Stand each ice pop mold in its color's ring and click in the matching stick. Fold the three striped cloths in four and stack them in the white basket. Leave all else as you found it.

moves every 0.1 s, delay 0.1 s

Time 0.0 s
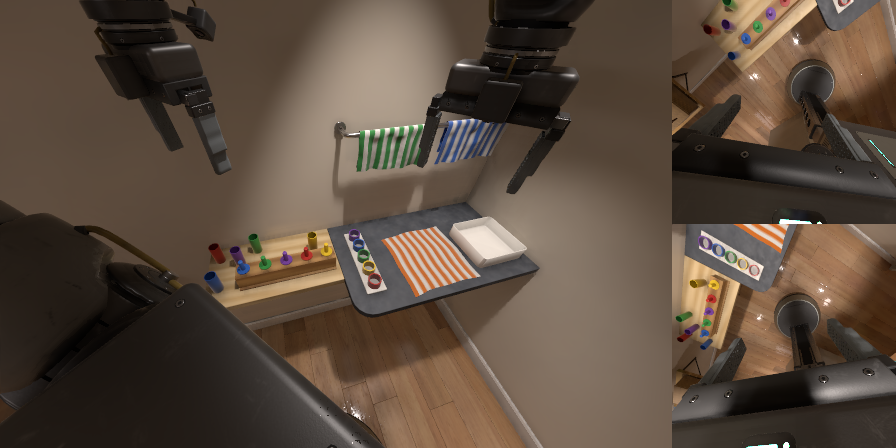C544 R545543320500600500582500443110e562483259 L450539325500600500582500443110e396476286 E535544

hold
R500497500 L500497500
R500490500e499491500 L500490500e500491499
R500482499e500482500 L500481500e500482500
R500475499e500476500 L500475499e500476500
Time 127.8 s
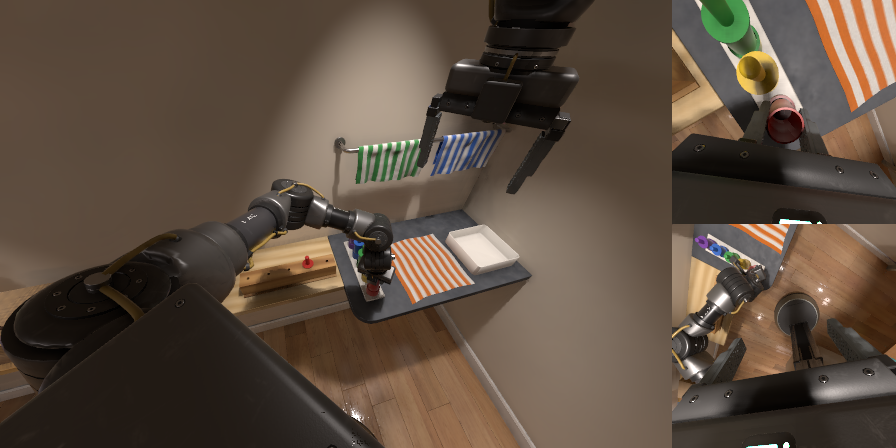C544 R545543320500600500582500443110e562483259 L535675361513595528590500456037e472585357 E535544

L500506500
L500505500
L500505500e500500500
L500506499e501500500
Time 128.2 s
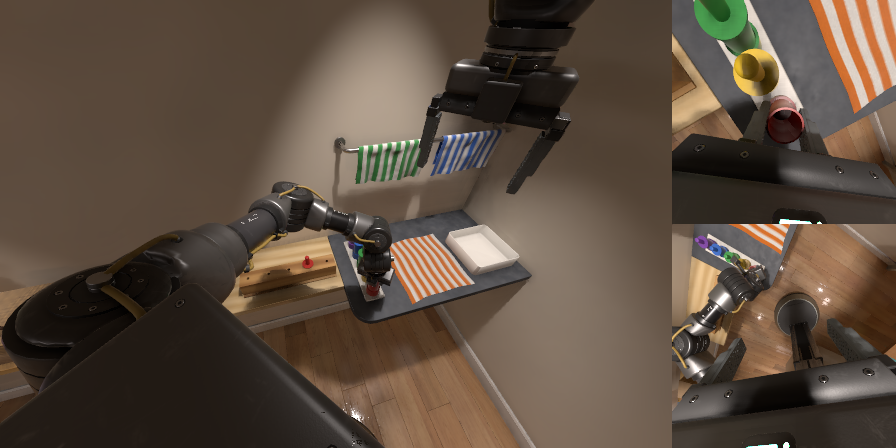C544 R545543320500600500582500443110e562483259 L535677361513595528590500456037e471587357 E535544

L500506499
L500506500
L500506500
L500506500
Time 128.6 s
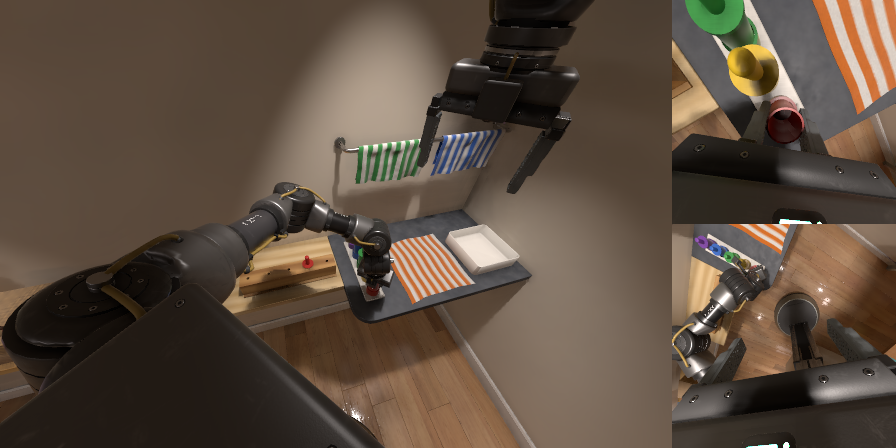C544 R545543320500600500582500443110e562483259 L535680361513595528590500456037e472587356 E535544

L500505500
L500503500
L500500500
hold
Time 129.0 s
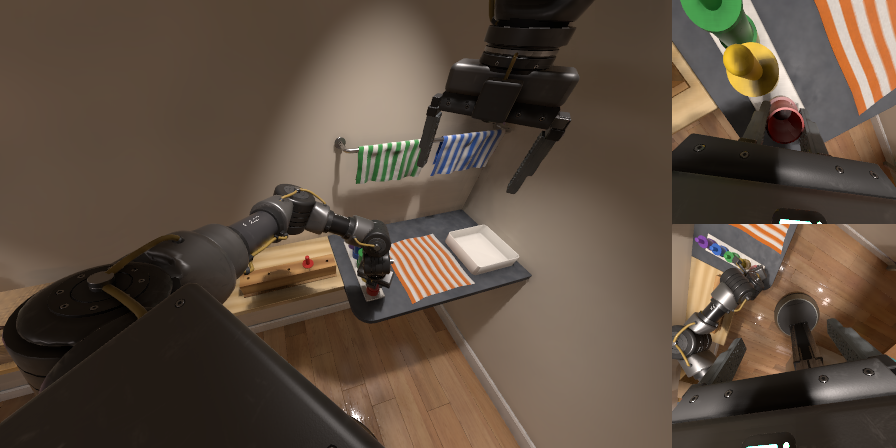C544 R545543320500600500582500443110e562483259 L536681361513595528590500456037e472588356 E535544

hold
hold
hold
hold
L499500500500500500514
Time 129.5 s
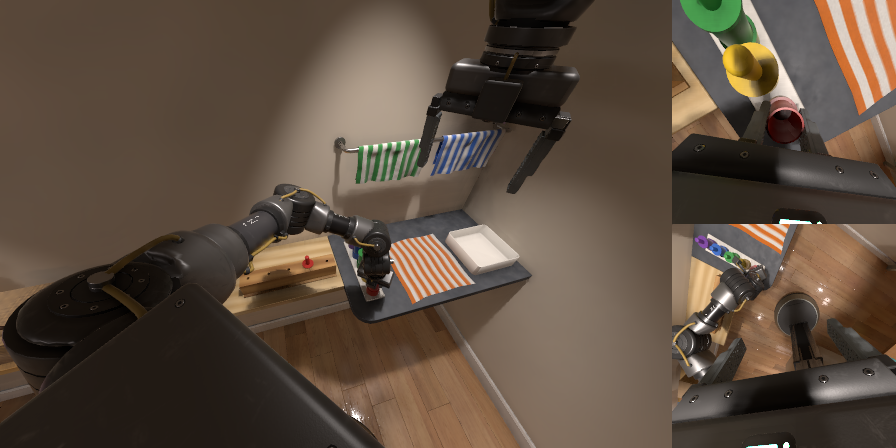C544 R545543320500600500582500443110e562483259 L535680361513595528590500456037e472588356 E535544

hold
hold
hold
hold
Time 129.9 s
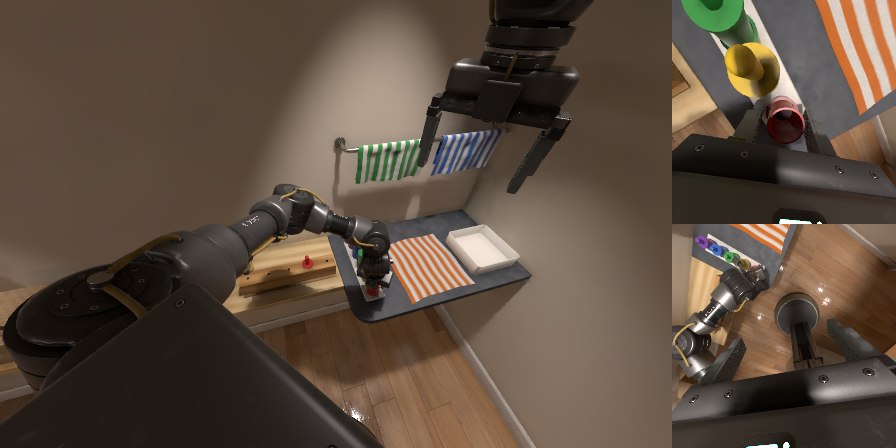C544 R545543320500600500582500443110e562483259 L535681361513595528590500456051e472588356 E535544

hold
L501489500
L501476500
L501462500
L498455499500500500503
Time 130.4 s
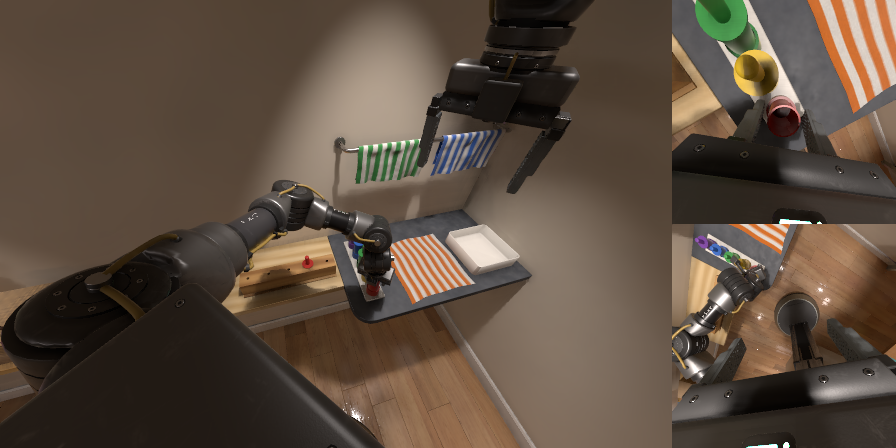C544 R545543320500600500582500443110e562483259 L535675361513595528590500456051e472586357 E535544

L493455500499500500500e494471510
L484462502498500501496e489467511
L470474503496499502496e477468512
L457486505495499502496e465473511
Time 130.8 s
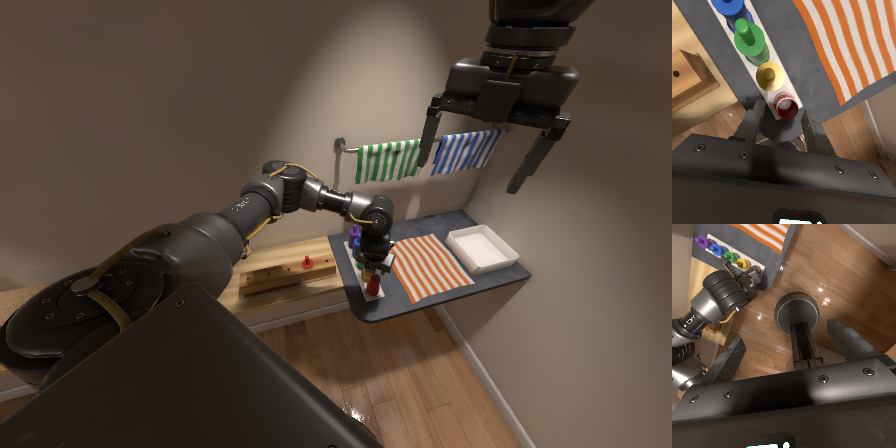C544 R545543320500600500582500443110e561483259 L531658361513596526590500456047e469575361 E535544

L450495509496499502496
L450500514
L451502517
L452503519499500500500
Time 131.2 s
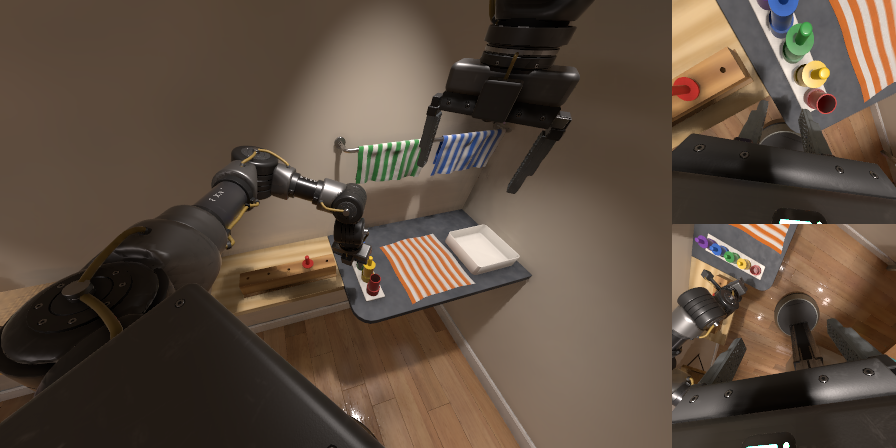C544 R545543320500600500582500443110e562483259 L512656366511597523590500457043e453568364 E535544

L453503519
L453503520500500500497e451494494
L452504519
L452503519
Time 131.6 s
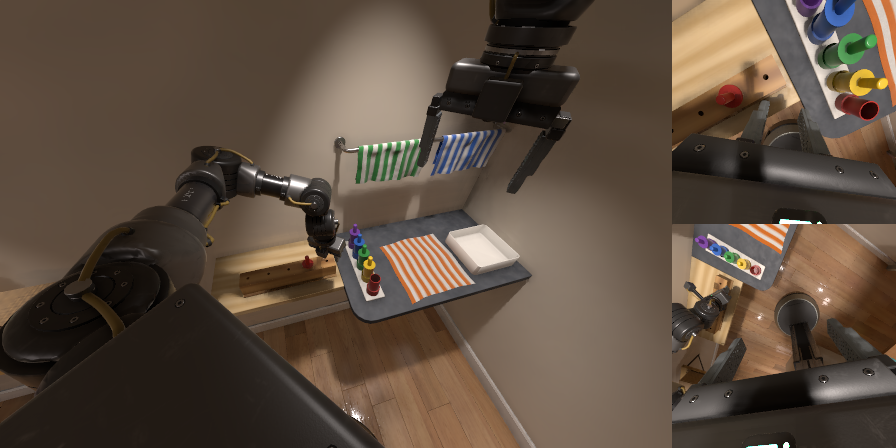C544 R545543320500600500582500443110e562483259 L493657374511597522590500457040e432567363 E535544

L453504519
L457506518
L471512512
L488516505500500500503
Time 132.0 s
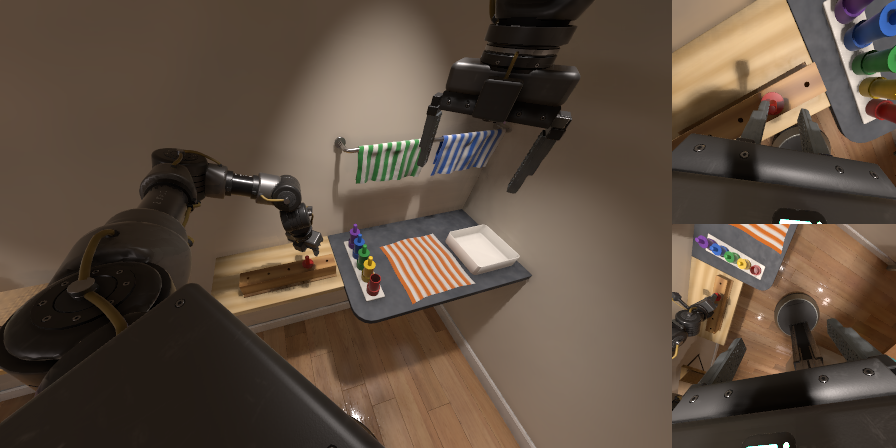C544 R545543320500600500582500443110e562483259 L476660381511597522590499457040e415566358 E535544

L498512501
L501505500500500501496
hold
hold
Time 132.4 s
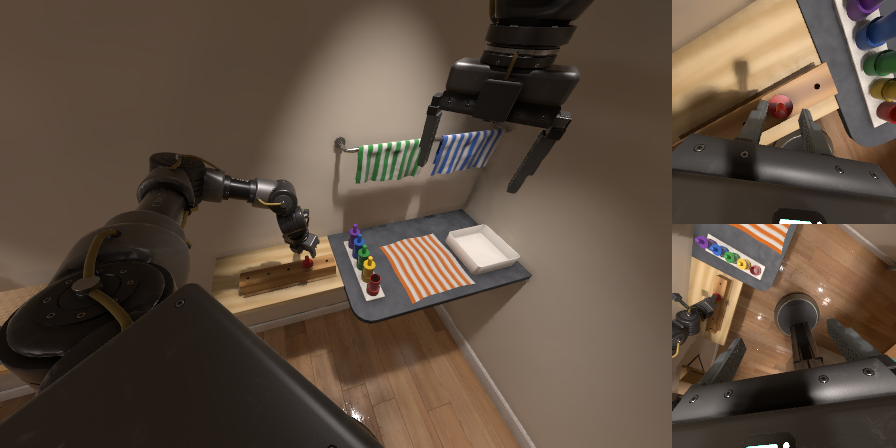C544 R545543320500600500582500443110e561483259 L474663382511597522590500456042e412568357 E535544

hold
hold
hold
hold
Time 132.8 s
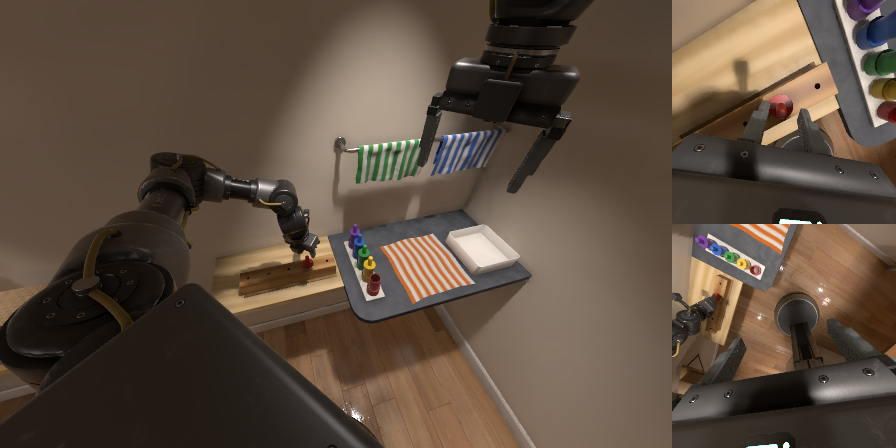C544 R545543320500600500582500443110e562483259 L474663382511597522590500457039e413568358 E535544

L500505500500499500503
L500512500500499500496
L499520499
L499523500500500500496
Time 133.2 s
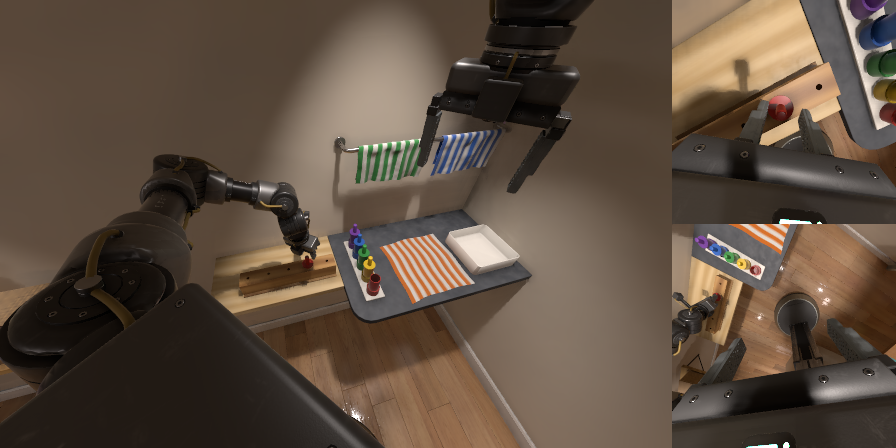C544 R545543320500600500582500443110e561483259 L474667382510597522590500457041e413569358 E535544

L499521500e504508500
L501514500e503506500
L501507500500500499496e502502500
L500503499
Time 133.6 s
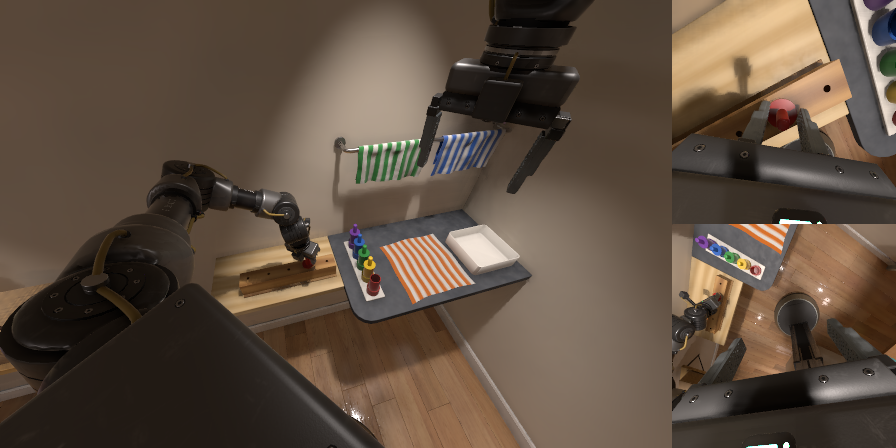C544 R545543320500600500582500443110e562483259 L474674382510597522590500457038e415573357 E535544

hold
hold
hold
hold
hold
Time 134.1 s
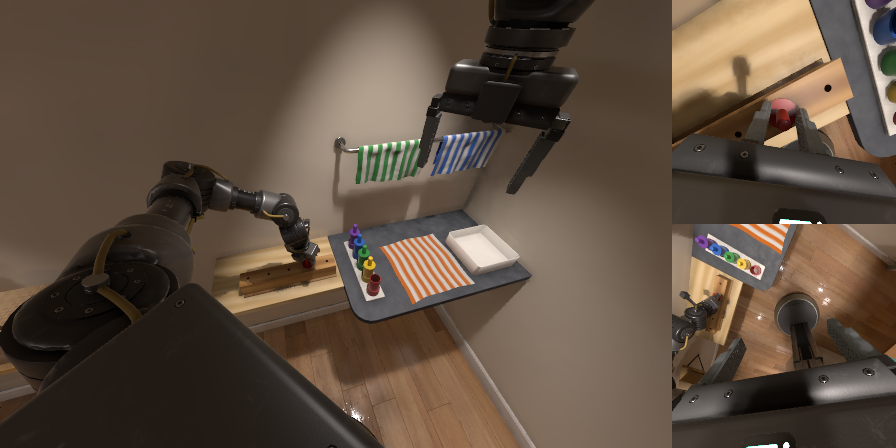C544 R545543320500600500582500443110e562483259 L474675382511597522590499457034e415573357 E535544

L500499500500500500466
hold
hold
hold
hold
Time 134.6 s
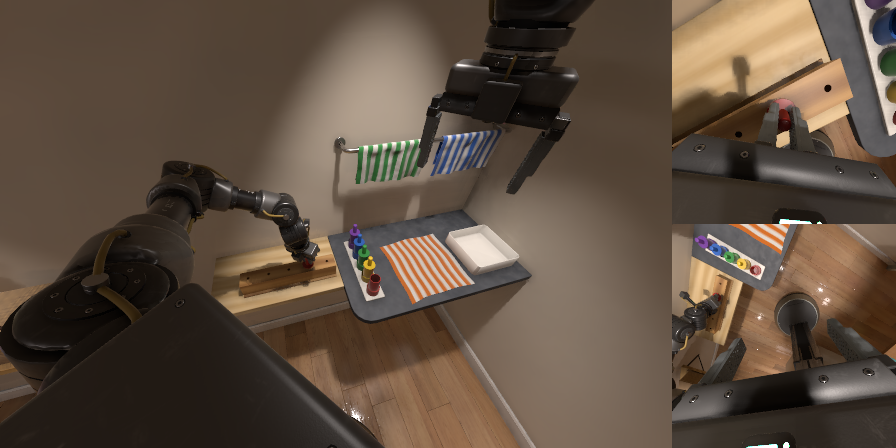C544 R545543320500600500582500443110e562483259 L474675382511597522590499457015e415573357 E535544

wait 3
L500491500
L500481500
L501468500
L500462499
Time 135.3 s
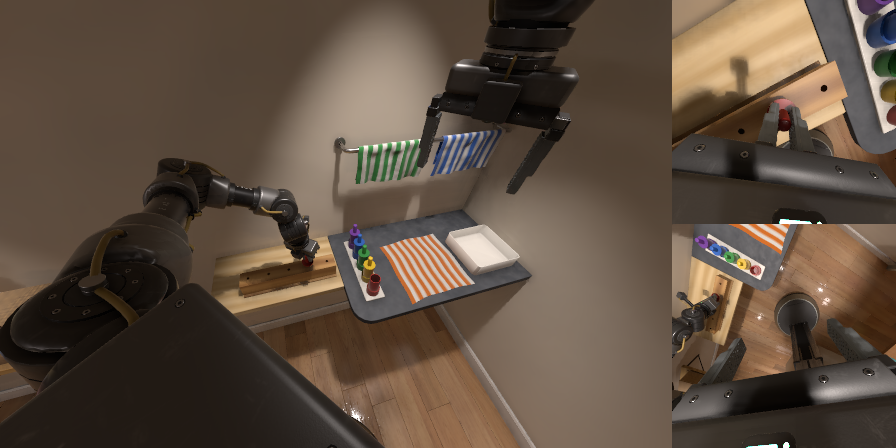C544 R545543320500600500582500443110e562483259 L474670382511597522590499457015e414571357 E535544

L500457499
L501458499
L508464497
L517475494500501501500e512487507
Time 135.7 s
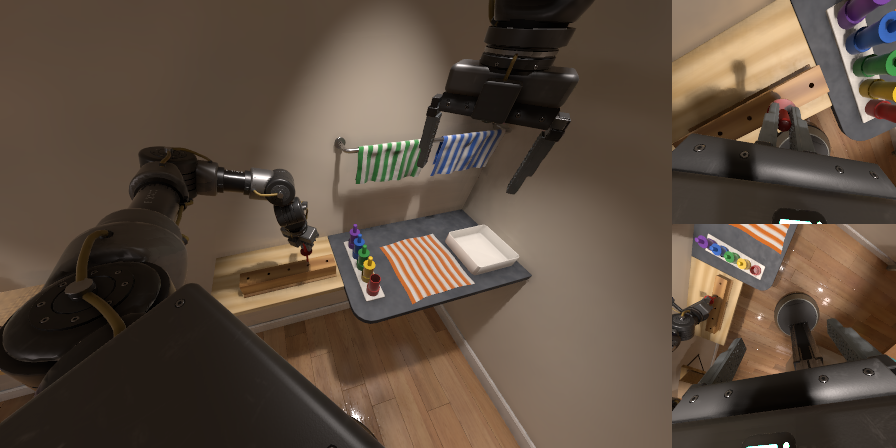C544 R545543320500600500582500443110e562483259 L474653382511597522590499457015e411564357 E535544

L529486490500502501500e525493511
L537494487500503501500e533497513
L540499484500503500500e537500512
L541499483500503500500e538502511
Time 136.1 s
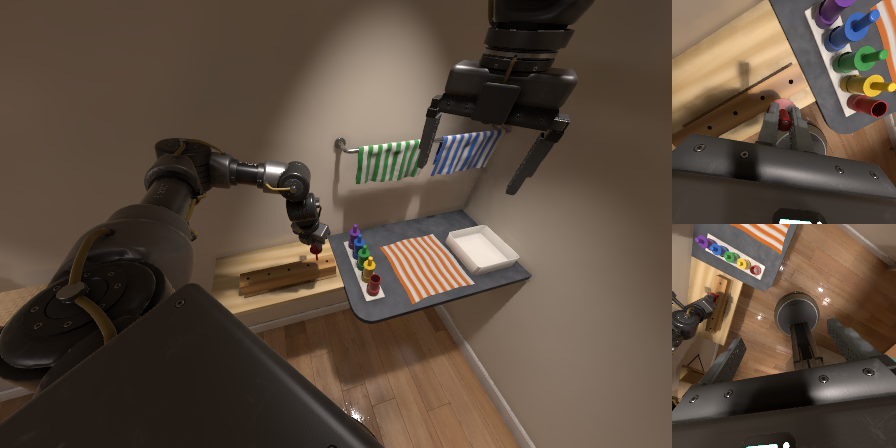C544 R545544320500600500582500443110e562483259 L486648377511597522589500455015e419561361 E535544

L540499484500503500500e540503509
L540499484500503500500e540501508
L540499484500503500500
L541499484500503500500
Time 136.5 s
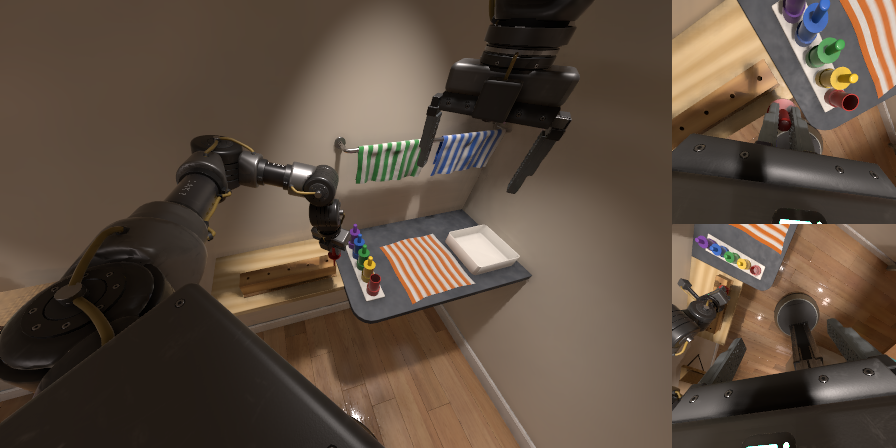C544 R545543320500600500582500443110e562483259 L502648371512597521587500451015e435561364 E535544

L541499484500503500500
L540500484500503500500
L541500486e542499499
L542500489500501499500e545490497
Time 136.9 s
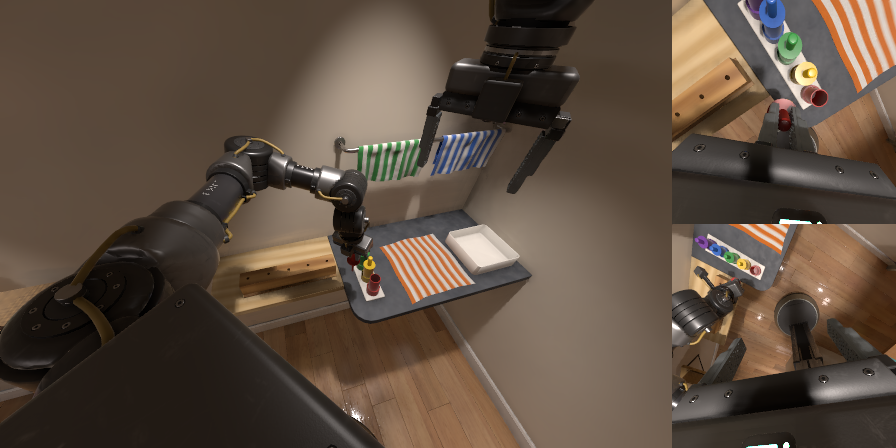C544 R545543320500600500582500443110e561483259 L517648365513597521585500448015e451562365 E535544

L541500492e543491495
L538503493e539499493
L527515495e527509494
L515526498e515518495
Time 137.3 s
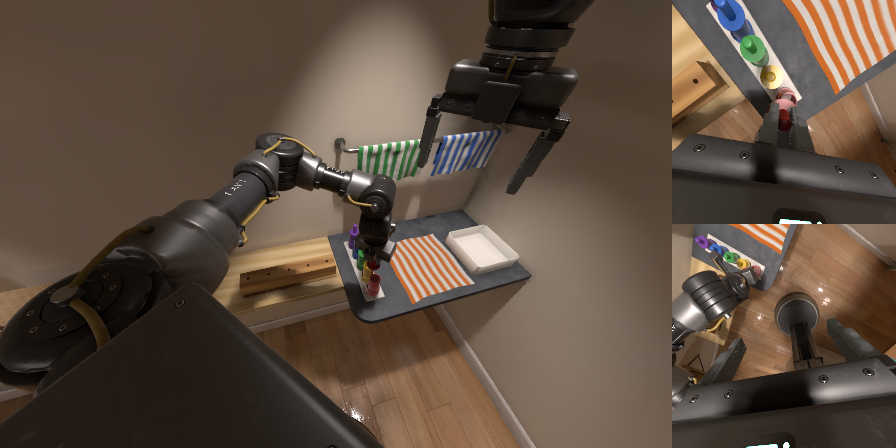C544 R545544320500600500582500443110e562483259 L533649361513597520585499447015e468560363 E535544

L505527500e506523496
L501521500e501520497
L499512500
hold
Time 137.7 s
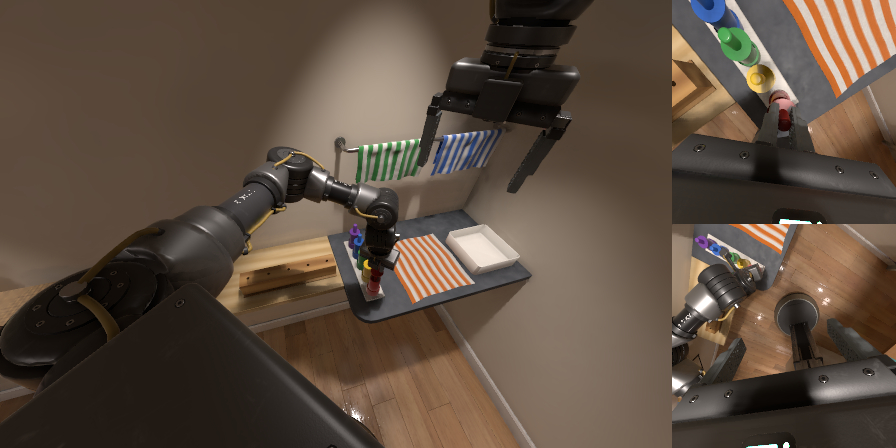C544 R545543320500600500582500443110e562483259 L536658361513597520585499447015e473567361 E535544

hold
hold
L500500500
L500502500
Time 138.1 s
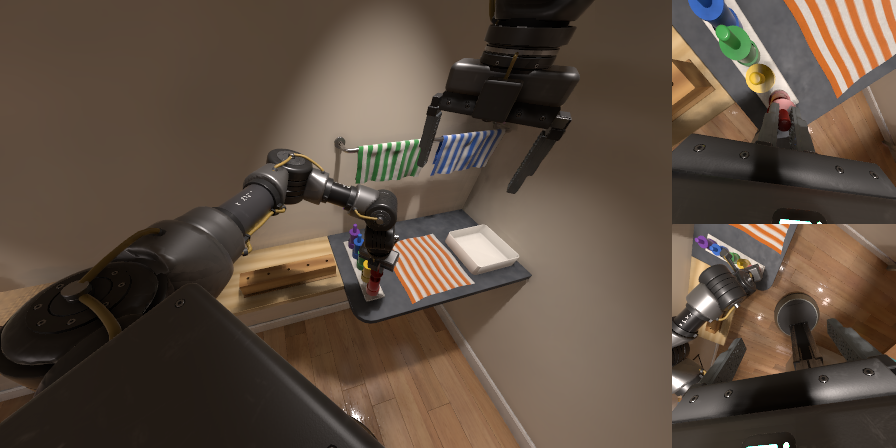C544 R545543320500600500582500443110e561483259 L535659361514597521585499447015e472569362 E535544

L500505500
L500508499500501501500
L500511500
L500511500
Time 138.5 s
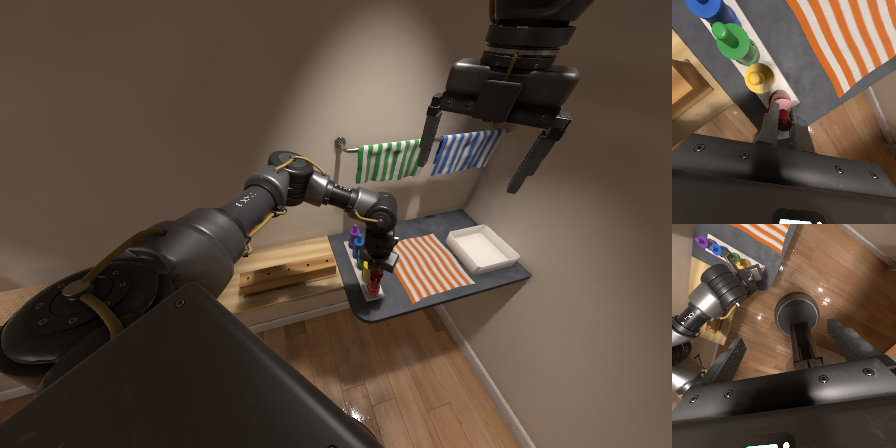C544 R545543320500600500582500443110e562483259 L536661361513597520585500447015e473570361 E535544

L500509500
L500506499
hold
hold
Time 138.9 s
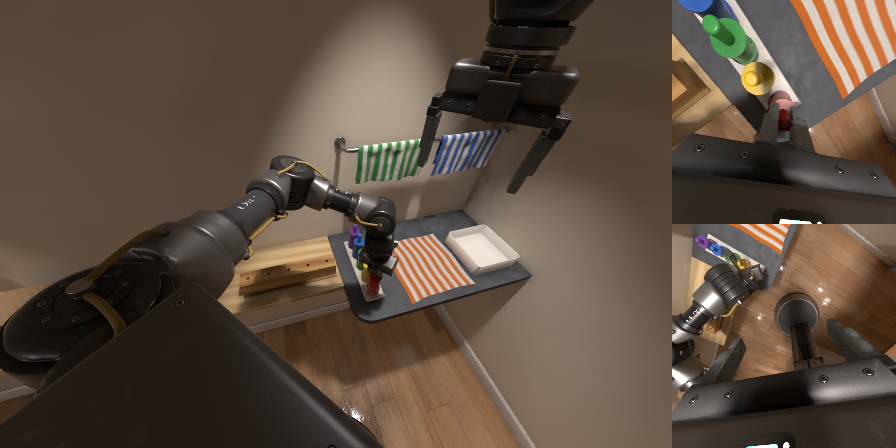C544 R545543320500600500582500443110e562483259 L536665361513597520585500447015e473572361 E535544

hold
L500500500
hold
L499501500499500499500
L499502500
L500503500
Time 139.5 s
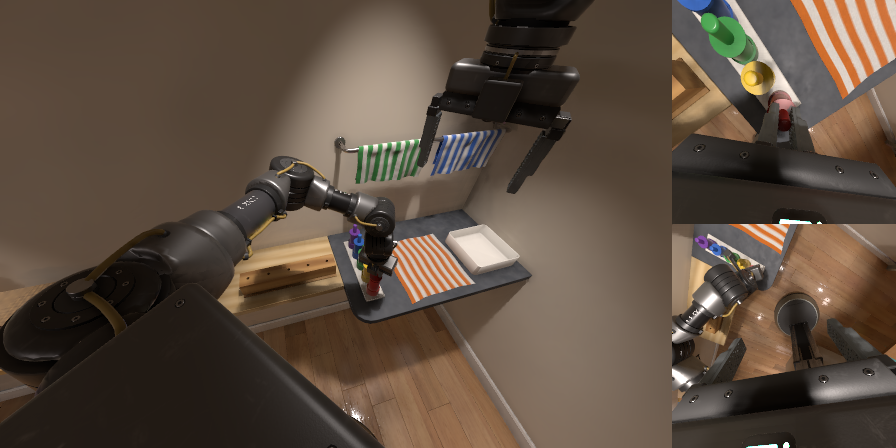C544 R545543320500600500582500443110e561483259 L535665361514597520585499447015e472573361 E535544

L500503500
L500503500
L500503500
L500503500
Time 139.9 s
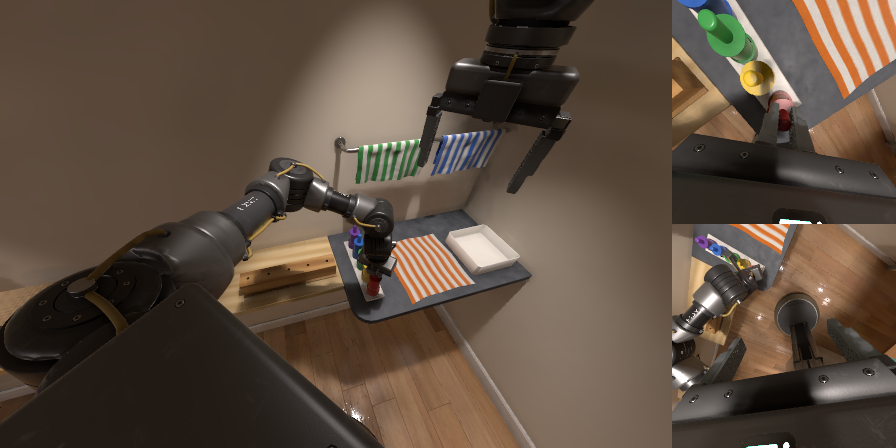C544 R545543320500600500582500443110e562483259 L535666361514597520585499447015e472573361 E535544

L500503500
L500504500
L500504499
L500504499
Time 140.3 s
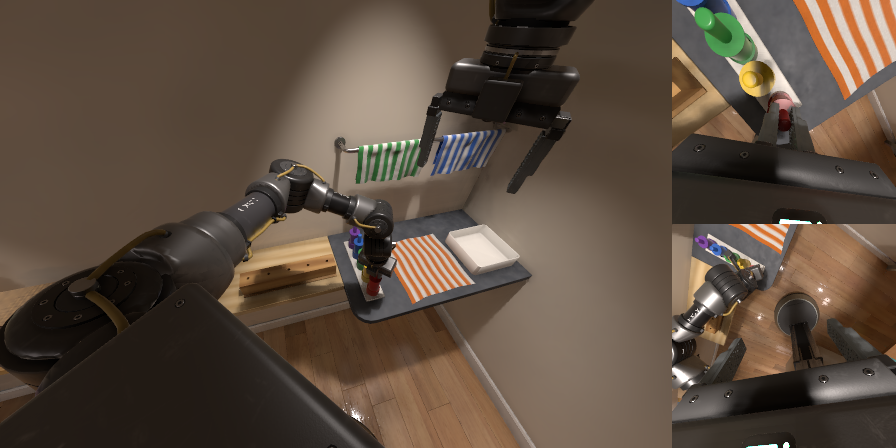C544 R545543320500600500582500443110e562483259 L536667361514597520584499447015e472574360 E535544

L500506499
L500507500
hold
L500508500
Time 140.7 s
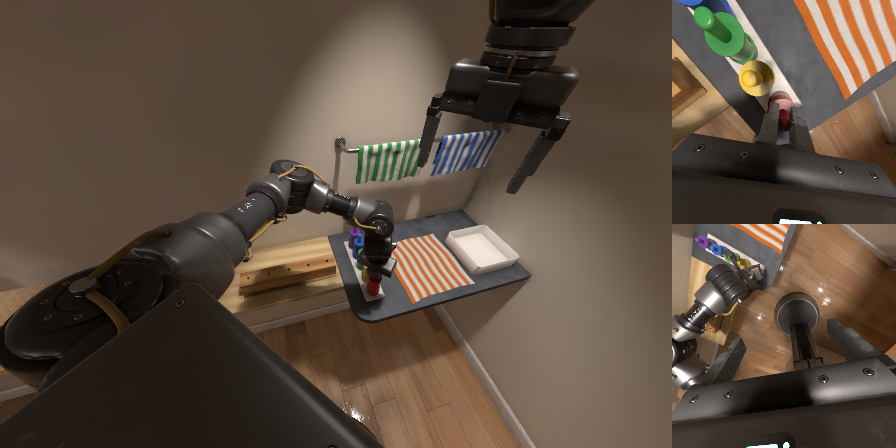C544 R545543320500600500582500443110e562483260 L536667362514597520584499447015e473575361 E535544

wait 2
L500505500
L500502500
L500499500
L500497500
L500494499
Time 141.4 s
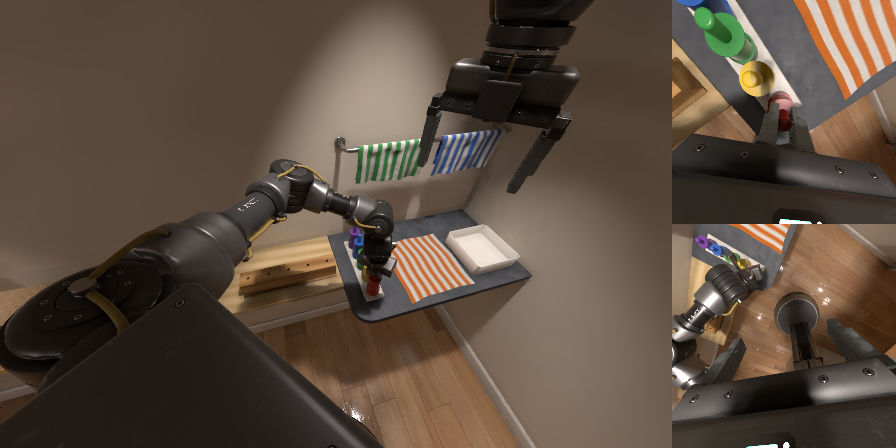C544 R545543320500600500582500443110e562483259 L535667361514597520584499446015e472574360 E535544

L500492499
L500494499
hold
hold
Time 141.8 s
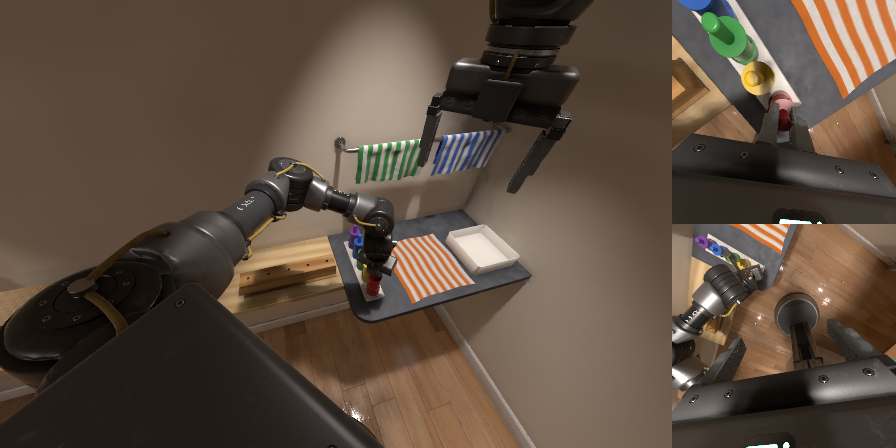C544 R545543320500600500582500443110e562483259 L535665361514597520585499447015e472573361 E535544

hold
L500502500
L500504500
L500505499
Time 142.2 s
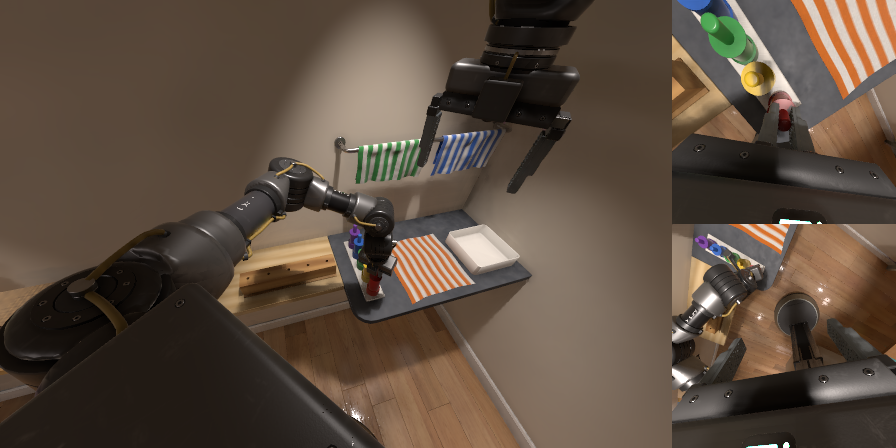C544 R545543320500600500582500443110e562483259 L535666361514597520584499447015e472573361 E535544

L500505499
hold
hold
hold
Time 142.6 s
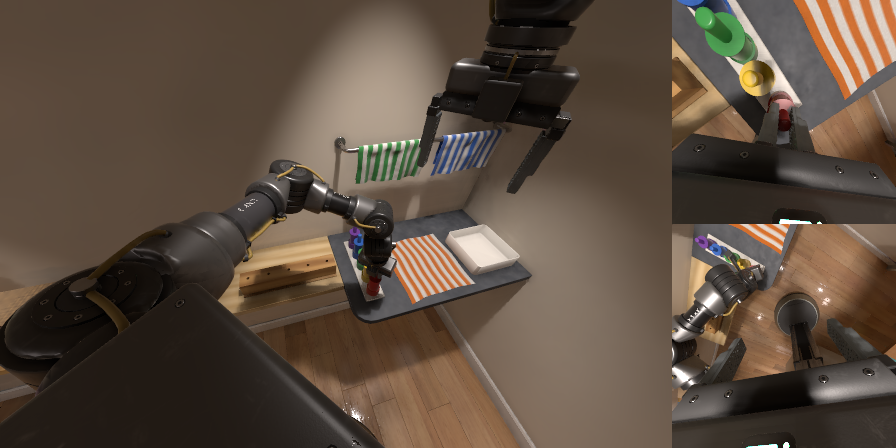C544 R545543320500600500582500443110e562483259 L535667361514597520584499447015e472575360 E535544

hold
L501500500500500500521
hold
hold
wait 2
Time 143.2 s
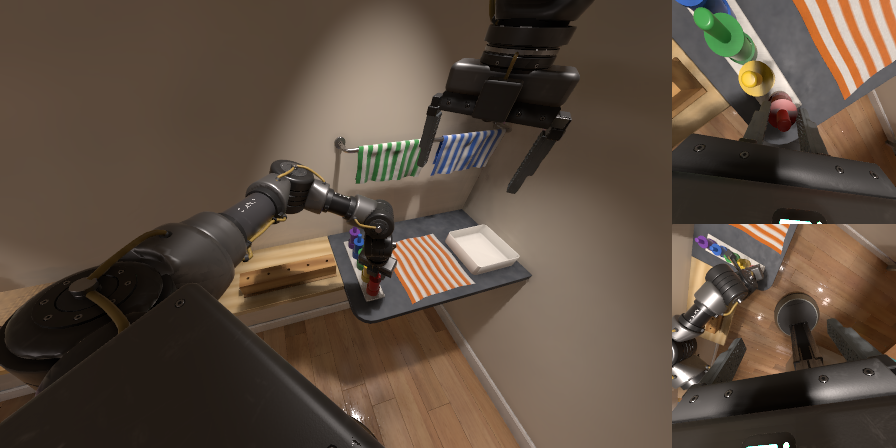C544 R545543320500600500582500443110e562483259 L536667361514597520584499446036e472575360 E535544

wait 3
L500490499
L500479499e498484504
L501468499e499476505
L502465497500501500505
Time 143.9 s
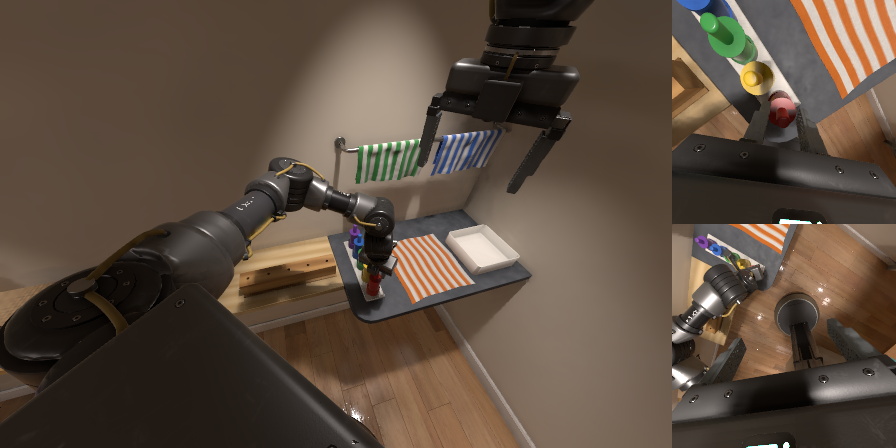C544 R545543320500600500582500443110e562483259 L536664361514597520584499446036e472572361 E535544

L505469491500506501500
L509479485499511501500
L512488481499514501500
L513493479499515501500
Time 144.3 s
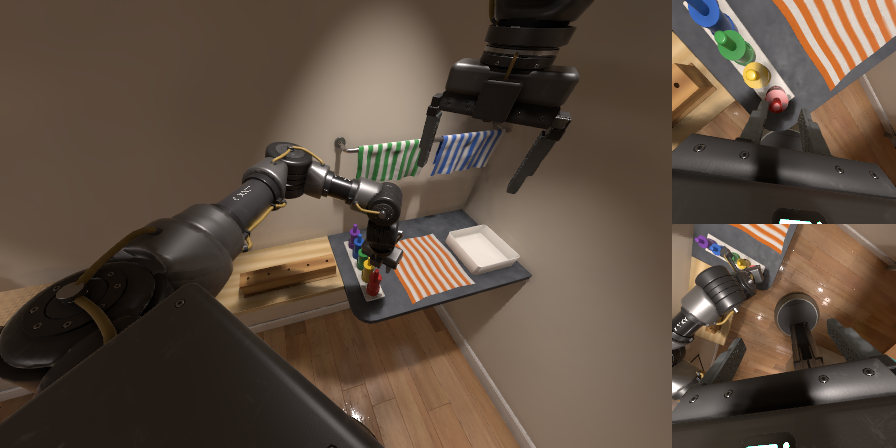C544 R545543320500600500582500443110e562483259 L538652358515597518580499440041e473564362 E535544

L514494478499516502500
L514495477499517502504
L514495477499517501500
L514497477499516501500
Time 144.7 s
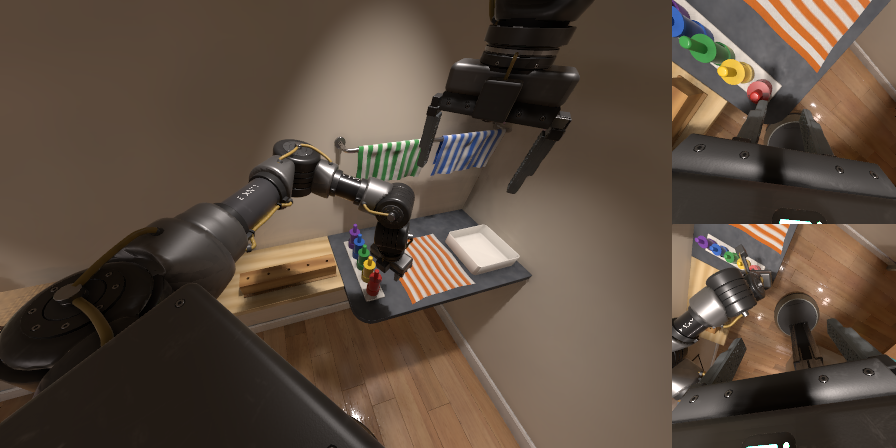C544 R545543320500600500582500443110e562483259 L543649349516598514565500424045e478563360 E535544

L515498477500516501500e518495494
L515500477500516501500
L515500476500516501500
L515501476500516500505
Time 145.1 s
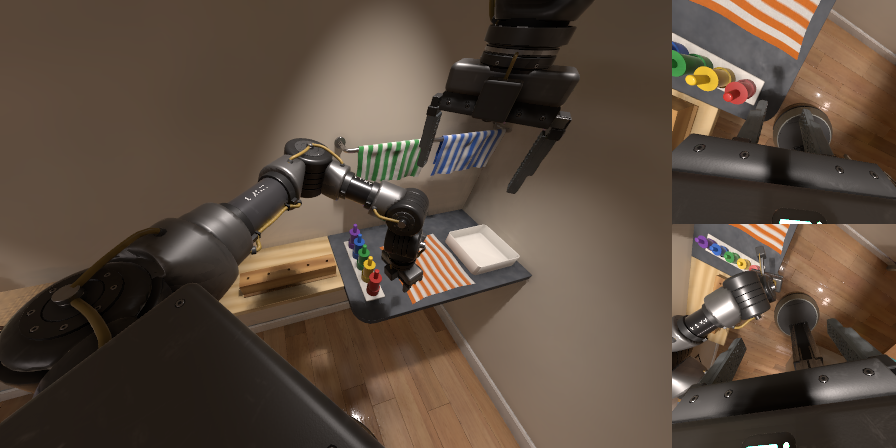C544 R545543320500600500582500443110e562483259 L548648340518598510547500412045e485561358 E535544

L516501476500516500500
L515501476500516501500
L515500476500516501497
L515500476499516501500
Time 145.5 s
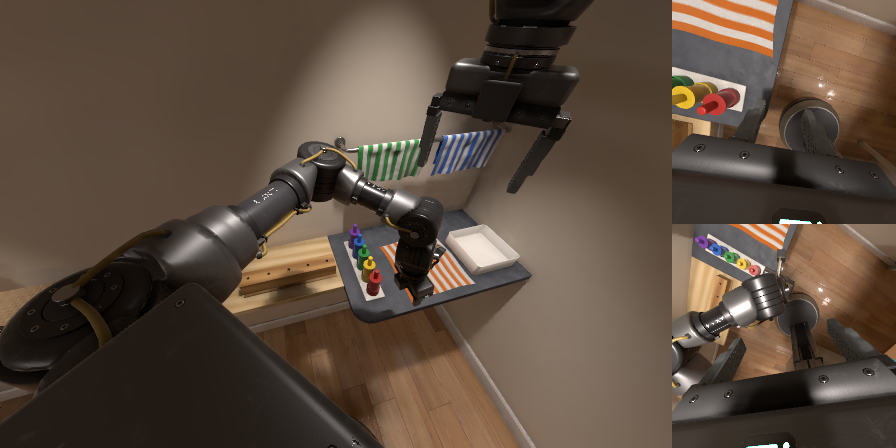C544 R545543320500600500582500443110e562483259 L555649331519598506526500404050e492562355 E535544

L515501477499516500500
L515501477500516500500
L514501476500516501500
L514500476500516501503e520496487
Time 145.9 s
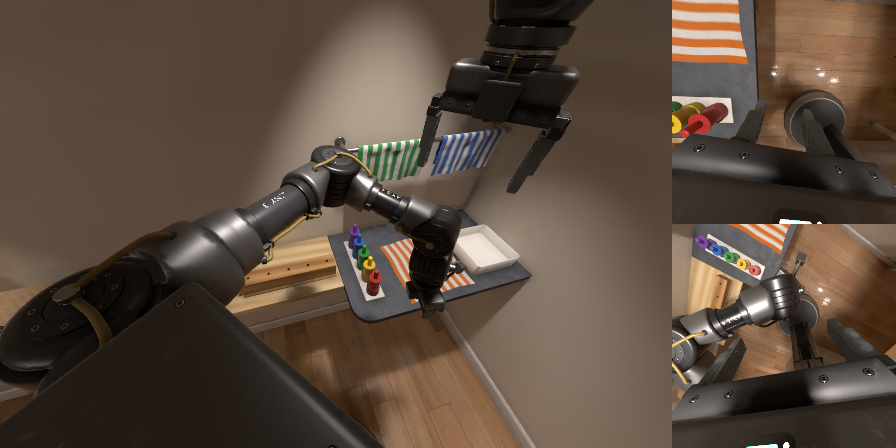C544 R545543320500600500582500443110e561483259 L560649321519598501504500400047e499562351 E535544

L515500477500516501500e519496487
L514500477500515500500e518498487
L512501481500512500500e513499490
L508501487500509500500
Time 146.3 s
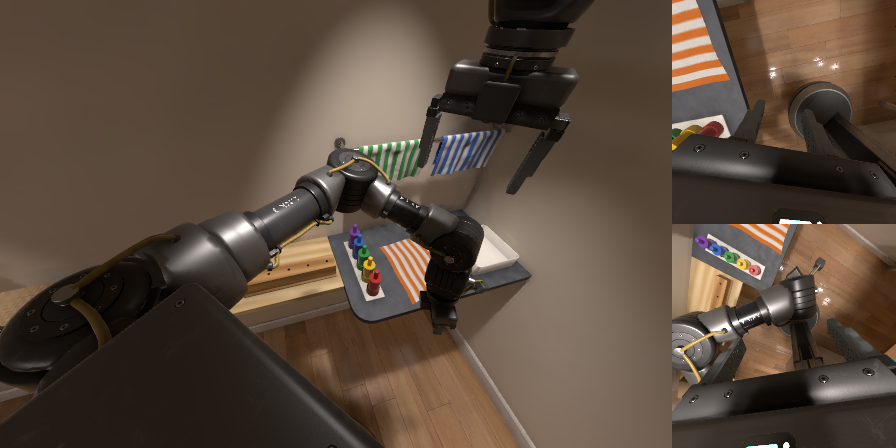C544 R545543320500600500582500443110e562483259 L566650312517598497482500402050e506562346 E535544

L504500494
hold
hold
hold
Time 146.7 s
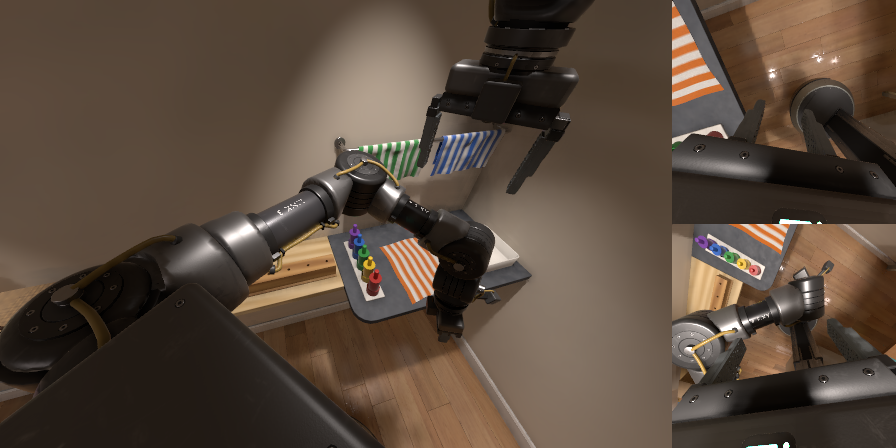C544 R545543320500600500582500443110e562483259 L568650308517599496474500403050e509561343 E535544

B500500495
B500500482
R501500499 B500500464
L502500498 B500500448
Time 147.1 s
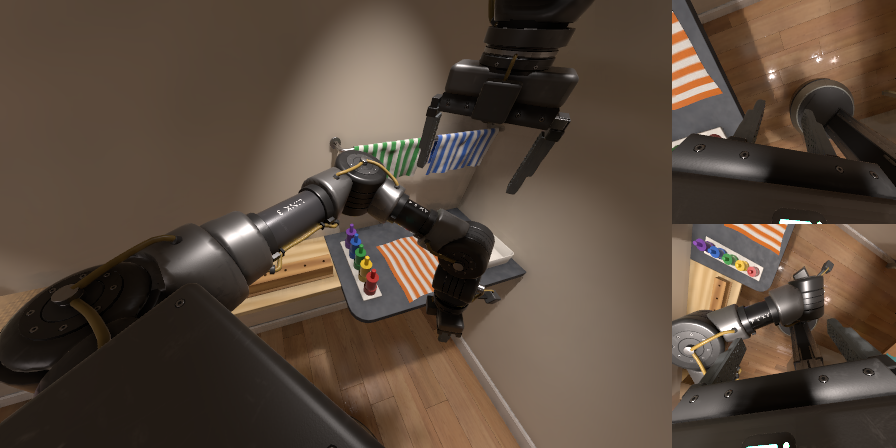C544 R545543320500600500582500443110e562483260 L568650308517598495474500403050e508561343 E535544

L503500497500501501500 B500500441
B500500440
R501499499 B500500449
B500500464
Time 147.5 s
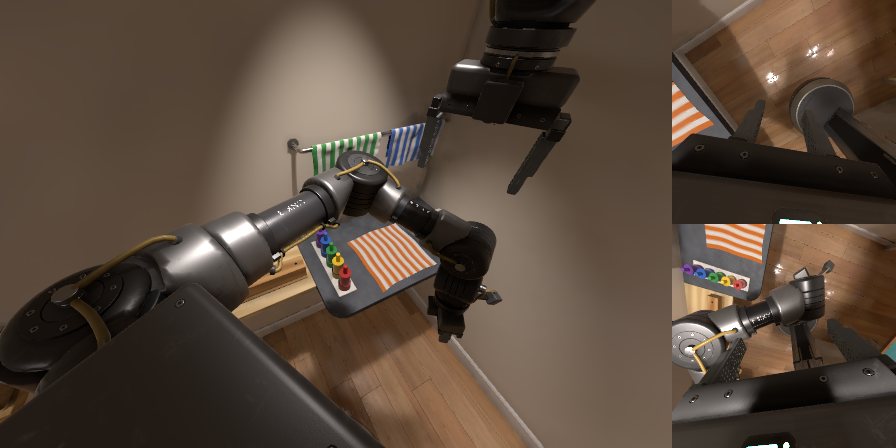C544 R546543320500600500582500443110e560483261 L568650308516599495474500404050e506561344 E535544

B501500483
R496500502 L497500502 B505500497
R497501502 B514500501
B526500501
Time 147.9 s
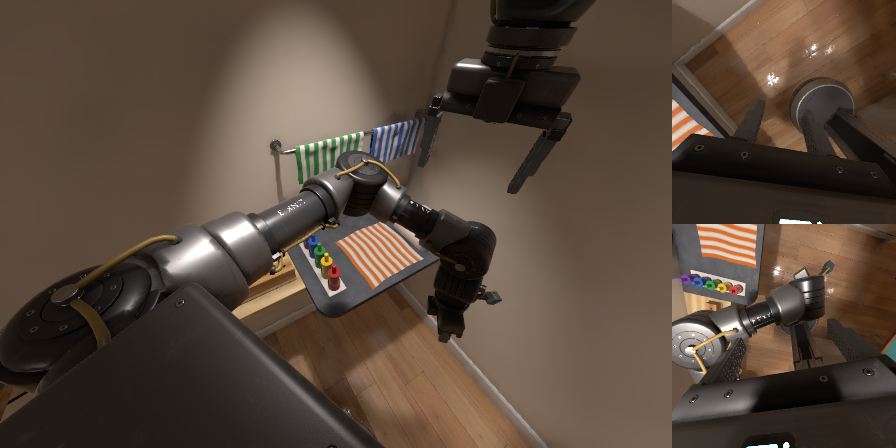C544 R546543320500600500582500443110e562483259 L569650309516599496474500404050e510561343 E535544

B538500500
R506502505 B547500500
B554500499
L500500502 B560500499
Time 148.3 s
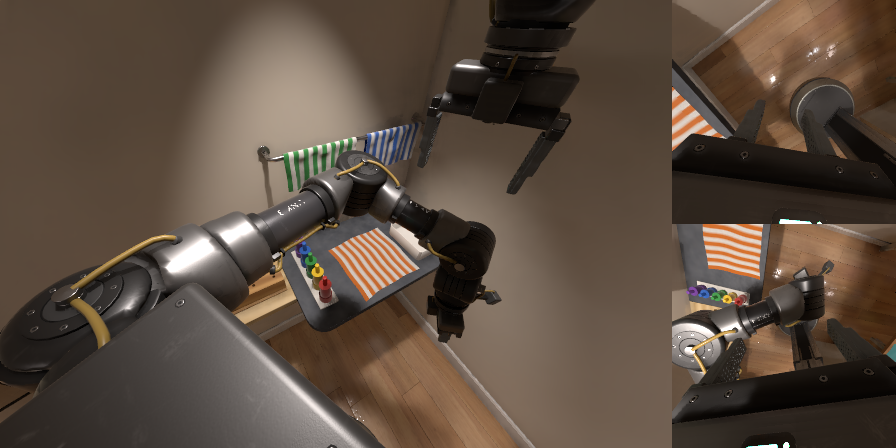C544 R545543320500600500582500443110e560483257 L568650308516599495474500404050e508561341 E535544

B564500500
B565500501
B564500500
B563500500
